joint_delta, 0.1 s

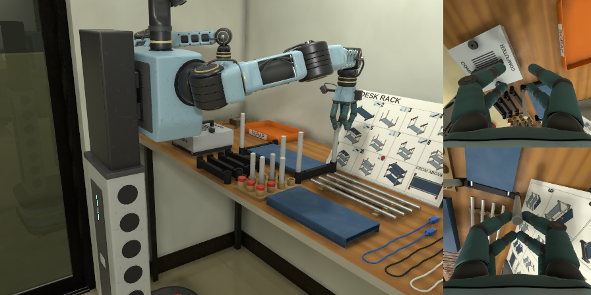R joints 104 22 -111 53 110 -86 11, 611 -199 952, -1 -1 -100, 96 28 -1, 11, tips 19 -13 131, 19 14 131, -19 6 128, -19 -8 128. L joints 117 63 -107 103 -77 94 18, 463 301 999, 0 0 -100, 94 -35 0, 34, tips 19 25 131, 19 -25 131, -19 -25 131, -19 25 131. Torso joints 643. Base. Camera -438 -1070 1297, 52 80 -31, 84 -54 1

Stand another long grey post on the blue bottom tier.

R491501499502496508501489t500506498i500489496m500499499r500501499 L500500500500500500500501t500500500i500500500m500500500r500500500 B500500500
